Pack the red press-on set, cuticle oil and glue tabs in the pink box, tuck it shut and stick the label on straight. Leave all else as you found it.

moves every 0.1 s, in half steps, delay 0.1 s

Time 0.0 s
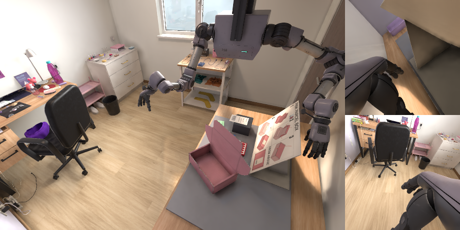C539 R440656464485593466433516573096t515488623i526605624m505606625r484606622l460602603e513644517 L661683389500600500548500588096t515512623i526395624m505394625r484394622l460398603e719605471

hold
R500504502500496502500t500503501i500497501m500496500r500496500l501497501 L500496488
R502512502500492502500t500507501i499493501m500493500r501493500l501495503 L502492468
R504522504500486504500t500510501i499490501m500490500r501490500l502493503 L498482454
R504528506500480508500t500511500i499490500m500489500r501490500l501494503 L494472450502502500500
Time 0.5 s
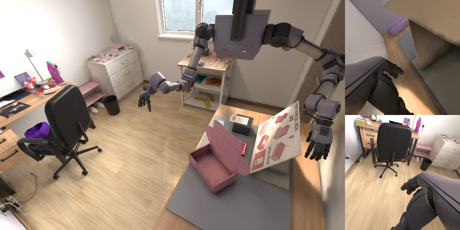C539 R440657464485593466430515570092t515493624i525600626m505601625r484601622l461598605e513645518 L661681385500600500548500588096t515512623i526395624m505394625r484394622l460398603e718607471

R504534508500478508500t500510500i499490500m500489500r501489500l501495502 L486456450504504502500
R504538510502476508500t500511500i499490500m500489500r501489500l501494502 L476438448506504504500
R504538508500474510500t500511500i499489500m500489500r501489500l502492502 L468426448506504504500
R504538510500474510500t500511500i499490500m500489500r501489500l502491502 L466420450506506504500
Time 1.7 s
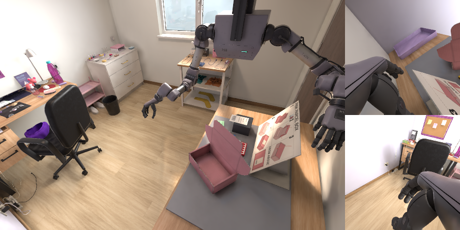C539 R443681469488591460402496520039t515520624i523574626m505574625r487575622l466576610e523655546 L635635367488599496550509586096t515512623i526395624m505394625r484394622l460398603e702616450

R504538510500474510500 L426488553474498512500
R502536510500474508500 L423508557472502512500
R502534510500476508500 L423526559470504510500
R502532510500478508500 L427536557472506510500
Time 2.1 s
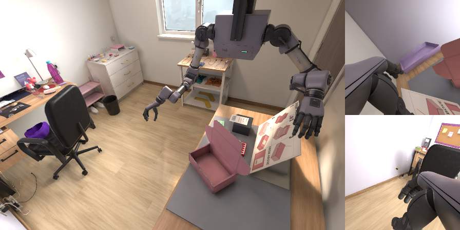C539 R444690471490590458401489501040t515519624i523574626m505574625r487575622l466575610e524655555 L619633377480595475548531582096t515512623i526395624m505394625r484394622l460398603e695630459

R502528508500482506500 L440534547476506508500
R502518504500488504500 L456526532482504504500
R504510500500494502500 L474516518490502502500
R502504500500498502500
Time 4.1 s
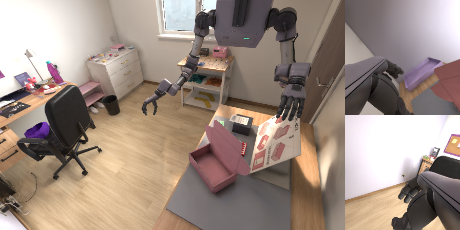C539 R444676473490590457402484489040t515519624i523574626m505574625r487575622l466575610e524636560 L607621386474588461549547573096t515512623i526395624m505394625r484394622l460398603e668634480

hold
R500500500
B500498502
B499495507
B499491513
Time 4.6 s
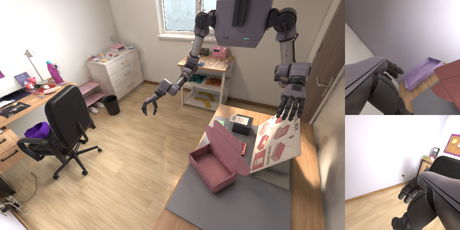C539 R445676472490590457402484489040t515519624i523574626m505574625r487575622l466575610e524636560 L607621386474588461549547574096t515512623i526395624m505394625r484394622l460398603e668634480

B499486519
B499481526
B498477532
B498473537
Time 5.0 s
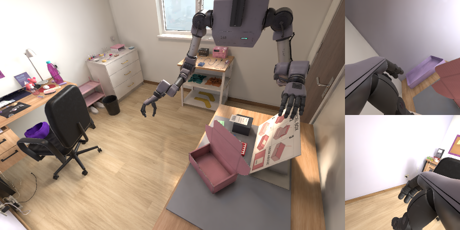C539 R443676467493590457403484483040t515519624i523574626m505574625r487575622l466575610e518636559 L610621390476588460545547576096t515512623i526395624m505394625r484394622l460398603e666634487

B498469542
B498466547
B498462552
B498458557
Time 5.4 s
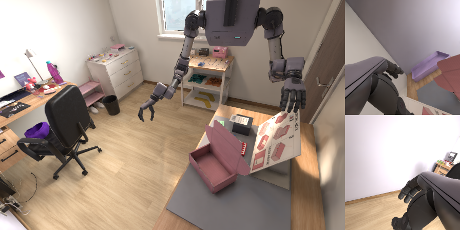C539 R441676455498590456406484471040t515519624i523574626m505574625r487575622l466575610e504636555 L616621399481588457535547581096t515512623i526395624m505394625r484394622l460398603e660634503

B498455561
B498452567
B498450569
B498447573
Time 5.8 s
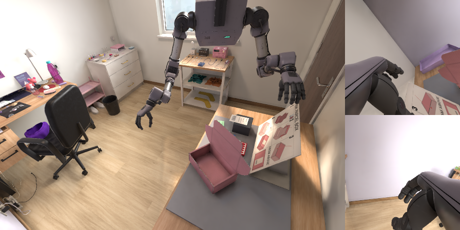C539 R441676436506590457412484454040t515519624i523574626m505574625r487575622l466575610e484636547 L624621414490588454519547586096t515512623i526395624m505394625r484394622l460398603e648634524

B498445576
B498442579
B498441581
B498441582
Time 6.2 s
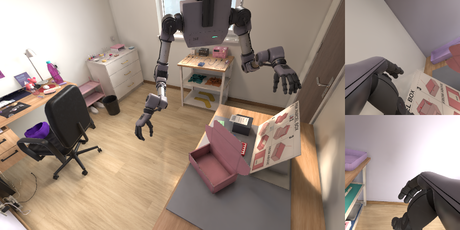C539 R447676414516590459425484436040t515519624i523574626m505574625r487575622l466575610e463636532 L629621434500588453499547588096t515512623i526395624m505394625r484394622l460398603e627634546

B498439585
B498438585
B499438584
B499436587
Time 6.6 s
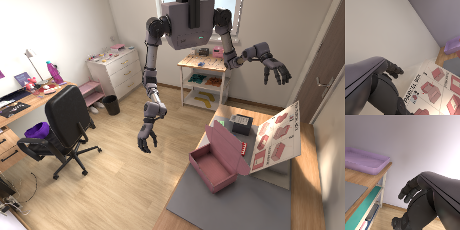C539 R457676392525590464444484419040t515519624i523574626m505574625r487575622l466575610e444636510 L629621457512588455477547585096t515512623i526395624m505394625r484394622l460398603e600634565

B498437586
B498439583
B499440582
B499442581
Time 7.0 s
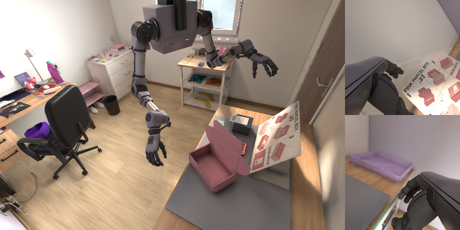C539 R474676372534590472467484407040t515519624i523574626m505574625r487575622l466575610e431636483 L623621480523588459456547577096t515512623i526395624m505394625r484394622l460398603e567634576

B498443579
B498443579
B498446574
B498448572
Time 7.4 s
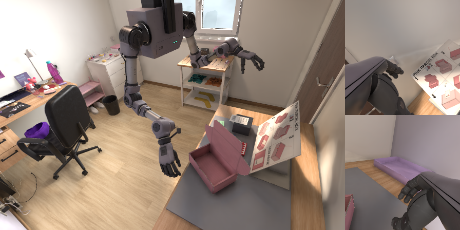C539 R494676359539590481490484402040t515519624i523574626m505574625r487575622l466575610e426636456 L613621498532588466439547564096t515512623i526395624m505394625r484394622l460398603e535634579

B498450569
B498453565
B498457558
B498461554
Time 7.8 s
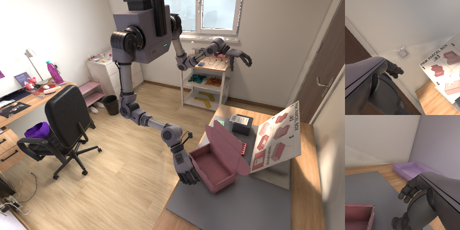C539 R513676351542590490510484402040t515519624i523574626m505574625r487575622l466575610e426636431 L601621512539588473427547550096t515512623i526395624m505394625r484394622l460398603e508634575

B498463551
B497468544
B497471540
B498475534
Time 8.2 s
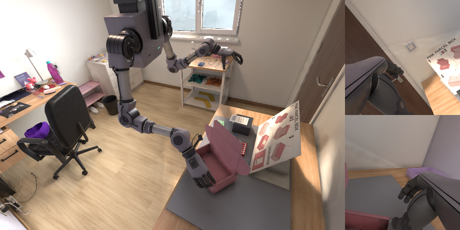C539 R528676348544590496525484405040t515519624i523574626m505574625r487575622l466575610e430636414 L590621521542588480420547538096t515512623i526395624m505394625r484394622l460398603e488634568

B499480528
B499484522
B499488516
B499492511
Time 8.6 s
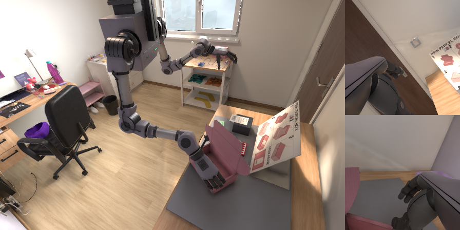C539 R537676347544590500534484407040t515519624i523574626m505574625r487575622l466575610e433636404 L583621525544588484417547531096t515512623i526395624m505394625r484394622l460398603e478634563

hold
hold
hold
hold
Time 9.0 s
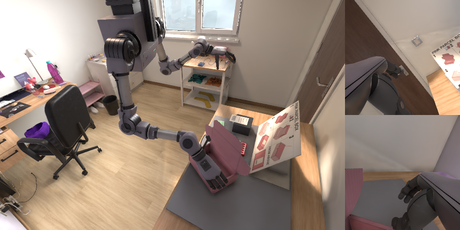C539 R539676347544590501535484408040t515519624i523574626m505574625r487575622l466575610e434636402 L582621526544588485417547529096t515512623i526395624m505394625r484394622l460398603e476634562

R514540518500498500500t500501500i500497500m500499500r500498500
R526578534500496500500t500505500i499494500m500495500r500495500l501496500
R520578530i499494500r500495500
R506558510t500504500i499493499m500495500r500495500l501496500
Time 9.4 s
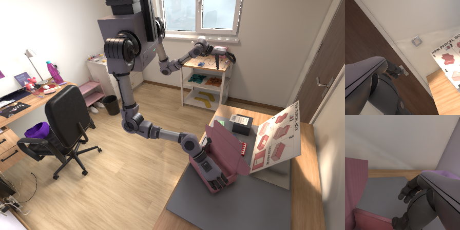C539 R542684351544590502537484408036t515521624i523571626m505573625r487573622l466574610e438637407 L582621526544588485417547529096t515512623i526395624m505394625r484394622l460398603e476634561

R498548498t500504500i499493499m500495500r500495500l501496500
R500546500t500504500m500495500r500495500l501495500
R502536502t500504500i500496500m500495500r500495500l501495500
R500524502t500504500i500497500m500495500r500495500l501495500
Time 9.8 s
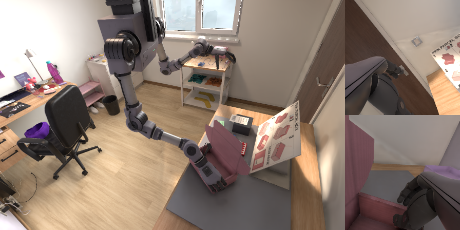C539 R543696352544590502537484409023t515526624i522563625m505566625r488566622l467568610e442637409 L582621526544588485417547529096t515512623i526395624m505394625r484394622l460398603e476634562

R498512500t500504500i500497500m500495500r500495500l501494500
Rt500504500i500496500m500495500r500494500l501494500
Rt500504500i500496500m500495500r500494500l501494500
Rt500504500i500496500m500495500r501494500l501494500
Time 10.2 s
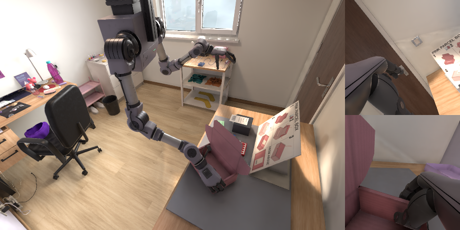C539 R543699352544590502537484409014t515531624i522559625m505560625r488560622l469562610e443637409 L582621526544588485417547529096t515512623i526395624m505394625r484394622l460398603e476634562

Rt500505500i500496500m500495500r501494500l501494500
Rt500501500i500496500m500495500r500499499l501497499
Rt500500499i500495500m500499500r500500499l500499499
Rt500505498i500499499m500499499r500498499l500498499
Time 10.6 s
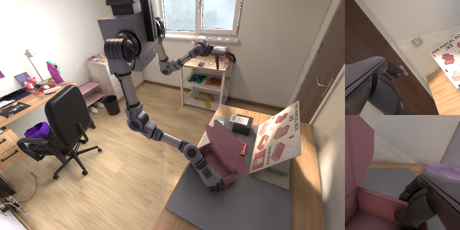C539 R543699352544590502537484409008t515532625i521555625m505555626r489555622l470556610e443637409 L582621526544588485417547529096t515512623i526395624m505394625r484394622l460398603e476634562

Rt501512497i500497498m500498498r500499500l500499500
R494500500500506500500t502517495i500495497m500496498l499500500
R490498498500512500500t502517495i499494497r500498499l500499500
R484498496500518500500r500497499
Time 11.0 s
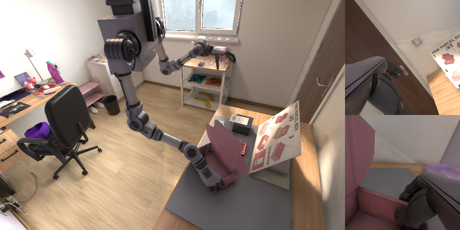C539 R542699352544590501536484408006t515534624i521555625m505555625r489555622l470556609e442637409 L582621526544588485417547529096t515512623i526395624m505394625r484394622l460398603e476634562

R480498496500524500500i499493498
R474498498500530500500m500495498
R470498500500532500500
R466500502500534500500
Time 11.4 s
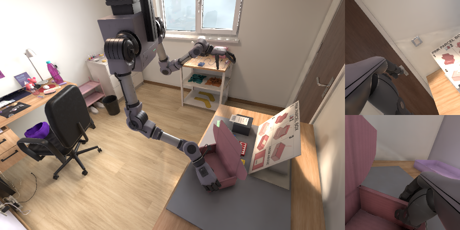C539 R538699351543590494519484403005t515535624i521555625m505555625r489554622l470555609e441638411 L582621526544588485417547529096t515512623i526395624m505394625r484394622l460398603e476634562

R466500502500536500500
R466500504500538500500
R466500508500538500500
R466500512500536500500
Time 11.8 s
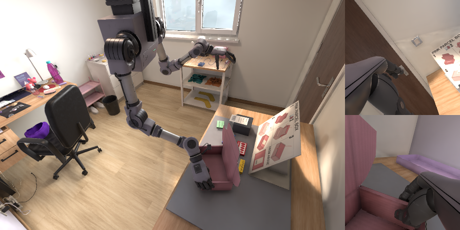C539 R530699351540590483493484401005t515535624i521555625m505554625r489554622l470555609e440638415 L582621526544588485417547529096t515512623i526395624m505394625r484394622l460398603e476634562

R468500514500536500500
R470500518500538502500
R472500518500536502500
R474500518500534500500
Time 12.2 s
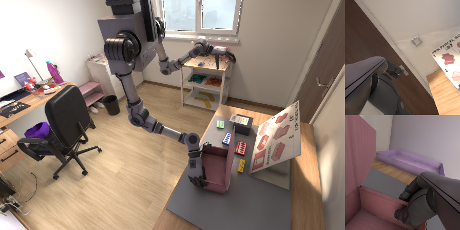C539 R522699354534590473467484407005t515535624i521555625m505554625r489554622l470555609e442639421 L582621526544588485417547529096t515512623i526395624m505394625r484394622l460398603e476634562

R476502518500532500500
R482502518500526500500
R488500514500522500500t501514496i499492497m500496498r500497499l500499500
R490500510500518502500
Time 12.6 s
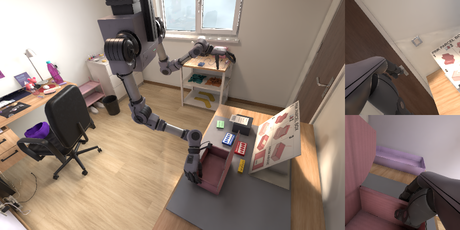C539 R517699358527590465446484417005t515535624i521555625m505554625r489554622l470555609e445639425 L582621526544588485417547529096t515512623i526395624m505394625r484394622l460398603e476634562

R492500508500512502500
R496500506500506500500
R498500502
hold
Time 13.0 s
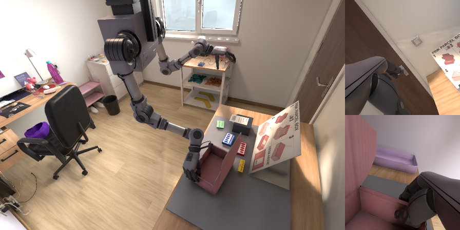C539 R515699360523590463439484423005t515534625i521555625m505554625r489554622l470555609e447639426 L582621526544588485417547529096t515512623i526395624m505394625r484394622l460398603e476634562

hold
R490500488
R478500478500498500500
R466500466500496500500
R458500462500496500500
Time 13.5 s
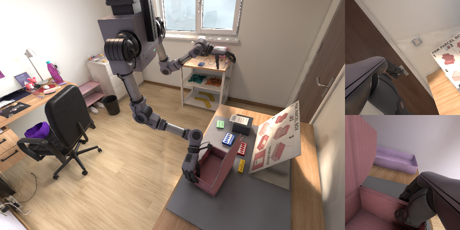C539 R513699357524590463439484422005t515534625i521555625m505554625r489553622l470554609e445639425 L582621526544588485417547529096t515512623i526395624m505394625r484394622l460398603e476634562

R454498456500496500500
R452498456500496500500
R456500458500494500500
R462500462500494502500
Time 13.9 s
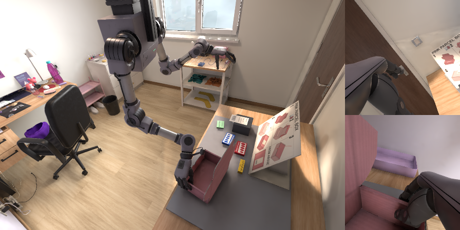C539 R503699348525590464442484420005t515534625i521555625m505554625r489553621l470554609e435639418 L582621526544588485417547529096t515512623i526395624m505394625r484394622l460398603e476634562

R472500470500494502500
R482498478500494500500
R490500490
hold
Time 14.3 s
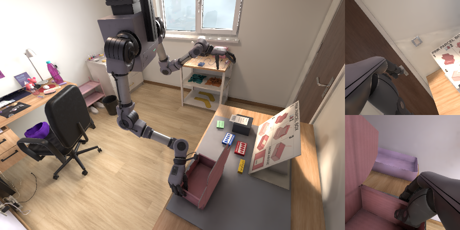C539 R497699342526590466446484418005t515534625i521555625m505554625r489553621l470554609e427637413 L582621526544588485417547529096t515512623i526395624m505394625r484394622l460398603e476634562

hold
hold
Lm500507500r500502500
Lm500533494r502520501l502508504
Lm500556473r504552487l508536505
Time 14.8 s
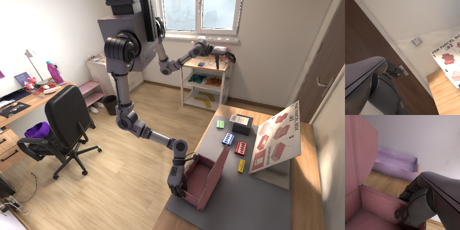C539 R497699341526590465446484417005t515534625i521555625m505554625r489553621l470554609e427637412 L582621526544588485417547529096t515512623i526395624m505395625r484394622l460398603e476634562

Li500501500m500551457r505562457l512560485
Lm500528460r503542447l510554458
Lm500509477r500515460l505528455
hold
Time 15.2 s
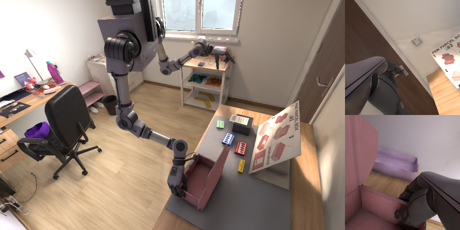C539 R497699341526590465446484417005t515534625i521555625m505554625r489553621l470554609e427637412 L582621526544588485417547529072t515512623i526396625m505455585r489459584l473458590e476634562

Lm500501495r500500494l500499490
Rt500511496i500494497m500498499l500499500 L500504500l500499495
Rt500504499i500498499m500499500r500499500 L502522502506506500500
R500502500t500499500i500501500m500501500r500501500l500501500 L506544504512514500500
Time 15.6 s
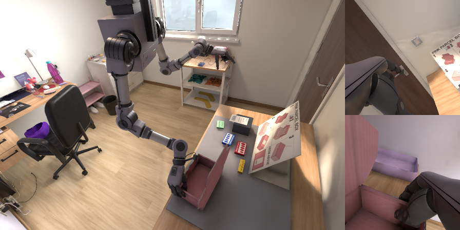C539 R497699342526590465446484417005t515534625i521555625m505554625r489553621l470554609e427637412 L582621526544588485417547529071t515512623i526396624m505457575r489460566l473463561e475634562

R500504500 L508566504518520500500
Rt500499500i500501500m500501500r500501500l500502500 L510584504522526498500
Rt500499500i500501500m500501500r500501500l500502500 L510592506524528498500
R500494500t500497500i500503500m500503500r500503500l499504500 L510594508524528500500
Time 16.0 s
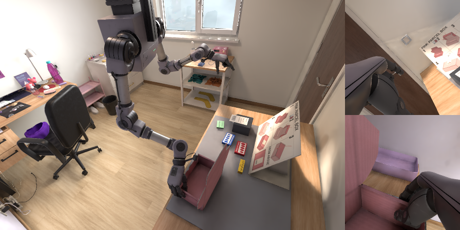C539 R497699341526590465446484417008t515533625i521557625m505555625r489554622l470555609e427637412 L583635527543590490422543546071t515512623i526396624m505457575r489460566l473463559e473633564

R500472500t500494500i501507500m500508500r499509500l499506500 L512592506524528500500
R500450500t500492500i501510500m500511500l498510500 L512594506524528498500
R502442502498496500500t500491500i501511500m500512500r499509500l497513500 L510592506524528498500
R506440506496492502500t500490500i501511500m500512500r499510500l498511500 L510594506526528500500
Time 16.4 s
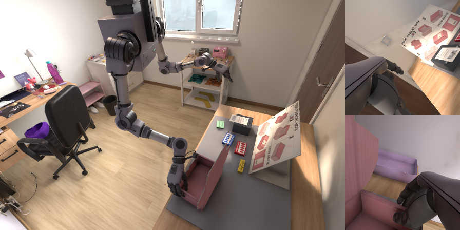C539 R497694342526590465446484417021t515527625i522563625m505563625r488561622l469561609e425637412 L586655528542591497435533569071t515512623i526396624m505457575r489460566l473463559e473634564

R512450514494482504500t500489500i501511500m500512500r499511500l498512500 L510594506526528500500
R520460522492474504500t500489500i501511500m500511500r499512500l498510500 L510592504524528498500
R524468528492468504500t500493500r499511500l498508500 L508592506524528498500
R524470528490466504500t500497500l499505500 L508584506524524500500
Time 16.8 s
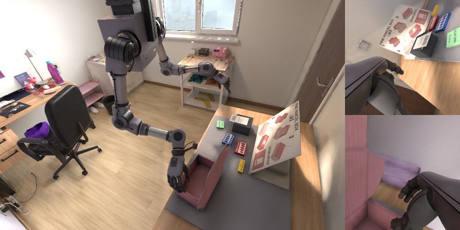C539 R499682345529589465457479412047t515515625i523577625m505578625r487574622l466577610e421637414 L588676530544590505452518586071t515512623i526396624m505457575r489460566l473463559e477635559

R524468528490464504500 L508566504518520500500
R524468528490464504500 L504548504514514500500
R526470528490464504500 L502524502508508500500
R524470528490464504500 L500506498502502500500
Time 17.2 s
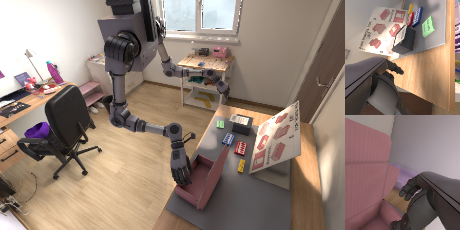C539 R505675351534588467482471406054t515512625i524581625m505581625r486581622l465582610e416636418 L590691531545588511466506594071t515512623i526396624m505457575r489460566l473463559e483635554

R526468530490464504500
R524468528490464504500
R526468528490464504500
R526468528490464506500 L500500500
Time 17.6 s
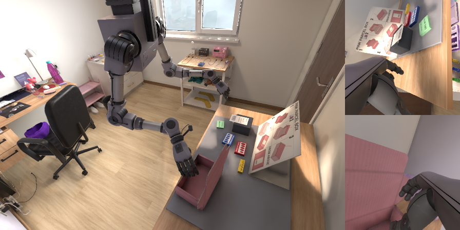C539 R511668357539587470509464407054t515512625i524581625m505581625r486581622l465582610e412635420 L590692531546588511467505594071t515512623i526396624m505457575r489460566l473463559e483635554

R526468528490464506500
R526468528490464504500
R526468528490464504500
R524468528490464504500
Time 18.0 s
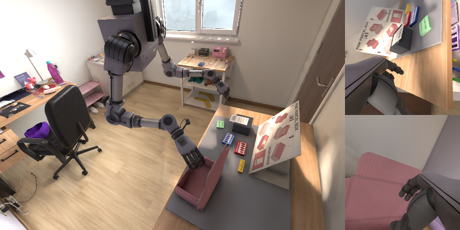C539 R517661363543587474535458416054t515512625i524581625m505581625r486581622l465582610e410634421 L590692531545588511467505594071t515512623i526396624m505457575r489460566l473463559e483635554

R524468528490466504500
R526466528490464504500
R528466528490464504500
R526468526490464506500
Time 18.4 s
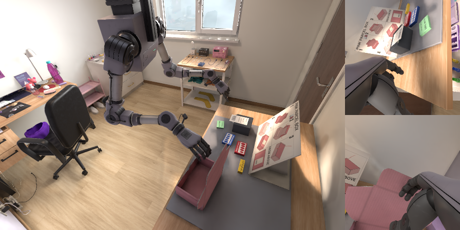C539 R522654370546586479557454432054t515512625i524581625m505581625r486581622l465582610e409634421 L590692531546588512467505594071t515512623i526396624m505457575r489460566l473463559e483635554

R526468528490464506500
R526466528490464504500
R526466528490466504500
R524468526490466506500
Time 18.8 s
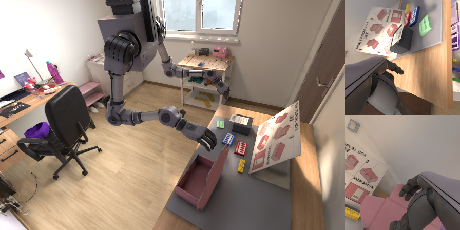C539 R528647376547587485574452454054t515512625i524581625m505581625r486581622l465582610e412635419 L590692531546588512467505594071t515512623i526396624m505457575r489460566l473463559e483635554

R526468526490466506500
R524470524492466506500
R520476520494472504500
R512484514494482502500
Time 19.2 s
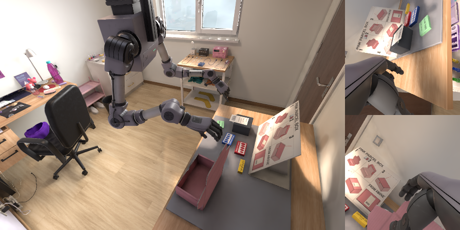C539 R534641382547588490585452477054t515512625i524581625m505581625r486581622l465582610e417636413 L590692531546588512467505594071t515512623i526396624m505457575r489460566l473463559e483635554

R506492508498490502500
hold
R500498498500500500500
R500500500
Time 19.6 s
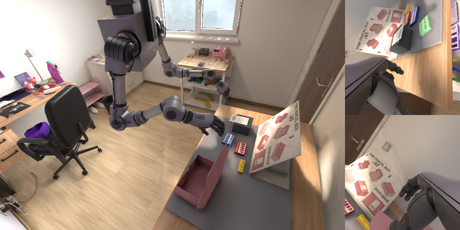C539 R536638384546588493587453486054t515512625i524581625m505581625r486581622l465582610e419635410 L590692531546588511467505594071t515512623i526396624m505457575r489460566l473463559e483635554

hold
B500500499
B496501492
B490502480
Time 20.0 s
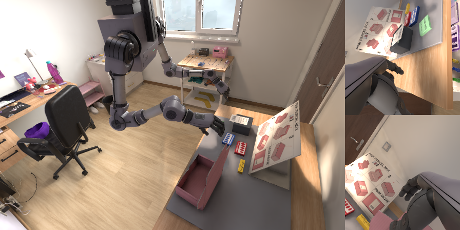C539 R535638384546588492587453486054t515512625i524581625m505581625r486581622l465582610e419636411 L590692531546588511467505594071t515512623i526396624m505457575r489460566l473463559e483635554

B484503465
B478504452
B473505441
B469506433
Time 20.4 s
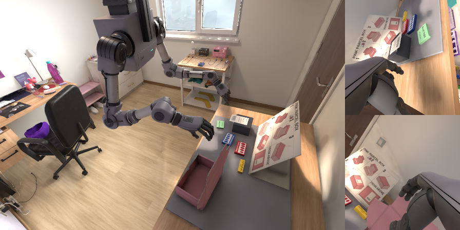C539 R520638378545588488585453478054t515512625i524581625m505581625r486581622l465582610e406636416 L588692519546588507476505597071t515512623i526396624m505457575r489460566l473463559e484635552

B467506429
B467507428
B468507430
B471506435
